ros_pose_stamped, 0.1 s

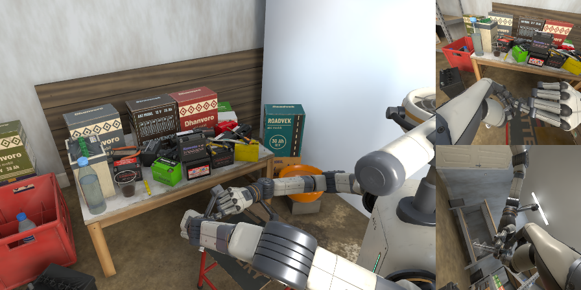R 505 -99 471, 78 52 -34, -12 66 74, 4, tips 16 33 124, 16 60 126, 7 44 68, -10 41 61, -21 40 55. L 516 -76 461, -28 -58 -76, -94 33 8, 10, tips 15 -35 124, 24 -60 125, 6 -59 125, -10 -40 61, -20 -39 55. Camera 300 516 1107, 25 -83 -51, -96 -27 -3
right_pose: {position: {x: 0.5050, y: -0.0986, z: 0.4711}, orientation: {x: 0.131, y: 0.807, z: 0.391, w: 0.422}}
right_gripper: {position: 0.0040}
right_thumb: {thumb_x: 0.0161, thumb_y: 0.0333, thumb_z: 0.1240}
right_index: {index_x: 0.0160, index_y: 0.0603, index_z: 0.1257}
right_middle: {middle_x: 0.0065, middle_y: 0.0443, middle_z: 0.0681}
right_ring: {ring_x: -0.0099, ring_y: 0.0409, ring_z: 0.0605}
right_little: {little_x: -0.0215, little_y: 0.0402, little_z: 0.0548}
left_pose: {position: {x: 0.5161, y: -0.0760, z: 0.4607}, orientation: {x: 0.553, y: -0.759, z: 0.165, w: 0.302}}
left_gripper: {position: 0.0102}
left_thumb: {thumb_x: 0.0154, thumb_y: -0.0346, thumb_z: 0.1239}
left_index: {index_x: 0.0241, index_y: -0.0604, index_z: 0.1246}
left_middle: {middle_x: 0.0056, middle_y: -0.0592, middle_z: 0.1251}
left_ring: {ring_x: -0.0096, ring_y: -0.0399, ring_z: 0.0605}
left_little: {little_x: -0.0205, little_y: -0.0394, little_z: 0.0548}

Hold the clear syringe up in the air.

right_pose: {position: {x: 0.5048, y: -0.0987, z: 0.4710}, orientation: {x: 0.131, y: 0.807, z: 0.391, w: 0.422}}
right_gripper: {position: 0.0025}
right_thumb: {thumb_x: 0.0171, thumb_y: 0.0333, thumb_z: 0.1239}
right_index: {index_x: 0.0160, index_y: 0.0593, index_z: 0.1257}
right_middle: {middle_x: 0.0065, middle_y: 0.0443, middle_z: 0.0682}
right_ring: {ring_x: -0.0100, ring_y: 0.0408, ring_z: 0.0606}
right_little: {little_x: -0.0211, little_y: 0.0403, little_z: 0.0549}
left_pose: {position: {x: 0.5162, y: -0.0759, z: 0.4607}, orientation: {x: 0.553, y: -0.759, z: 0.165, w: 0.303}}
left_gripper: {position: 0.0000}
left_thumb: {thumb_x: 0.0174, thumb_y: -0.0582, thumb_z: 0.1144}
left_index: {index_x: 0.0223, index_y: -0.0498, index_z: 0.1207}
left_middle: {middle_x: 0.0052, middle_y: -0.0464, middle_z: 0.1192}
left_ring: {ring_x: -0.0095, ring_y: -0.0409, ring_z: 0.0571}
left_little: {little_x: -0.0206, little_y: -0.0395, little_z: 0.0524}
